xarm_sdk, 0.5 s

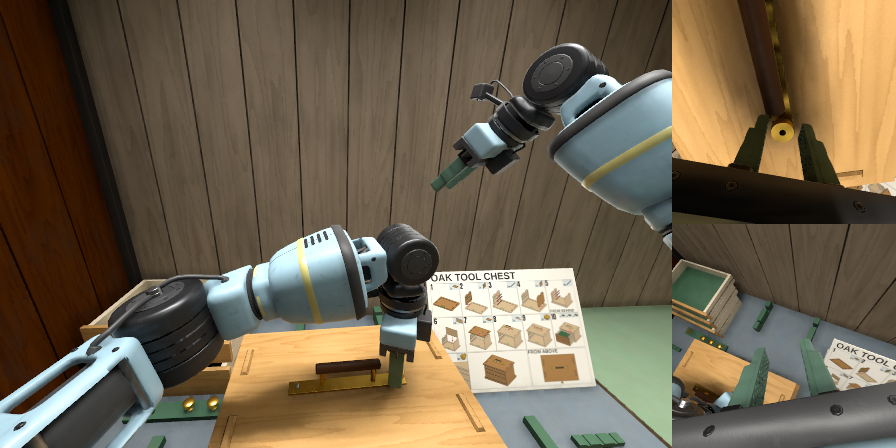R 662 -103 533, 46 51 -72, 75 -67 0, 34. L 486 -26 253, 0 -2 -100, 99 -13 0, 33. Base. Head 10 19. Camera 139 16 619, 93 16 -32, 17 -99 0
right.set_servo_cartesian([661.7, -103.0, 533.2, 179.9, -43.8, 48.3])
right.set_gripper_position(265)
left.set_servo_cartesian([486.5, -25.8, 253.4, -180.0, 0.9, 82.4])
left.set_gripper_position(254)
base.move(0.0, 0.0, 0.0)
head.move(9.8, 18.8)

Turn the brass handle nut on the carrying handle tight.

left.set_servo_cartesian([485.0, -25.1, 252.3, -180.3, 0.3, 80.4])
left.set_gripper_position(0)
base.move(-0.1, -0.2, 0.0)
